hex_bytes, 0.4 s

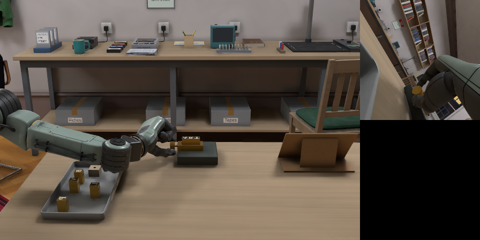R -31 505 1198, 63 59 50, 2 -66 75, 11, tips 19 34 148, 21 76 150, 8 54 76, -13 51 67. Base. Camera 550, 0 33 94, 100 1 0

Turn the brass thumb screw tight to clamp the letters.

7FF8137FBAC68095C9E187EE7B280E7F185C804800800800800800800800800800
